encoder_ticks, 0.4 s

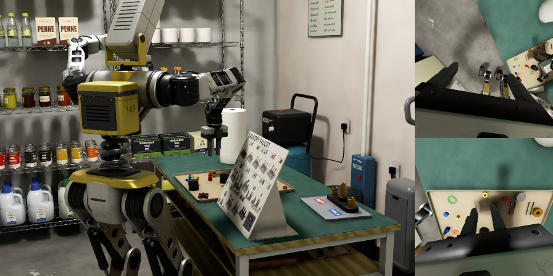R joints 94 11 -126 61 -66 58 -13, 551 -85 101, 3 5 -100, 83 -55 0, 29. L joints 125 38 -113 71 -65 99 -149, 511 264 410, 0 0 -100, 2 -100 0, 110. Torso joints 391. Base. Camera -1358 -988 581, 88 43 -19, 44 -90 -2
3117,2168,613,2745,1293,2713,1898,29,3470,2477,768,2859,1314,3173,357,110,391,0,0,2048

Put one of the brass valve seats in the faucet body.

3035,2133,631,2648,1255,2691,2000,29,3471,2477,768,2856,1315,3175,356,110,389,0,0,2048
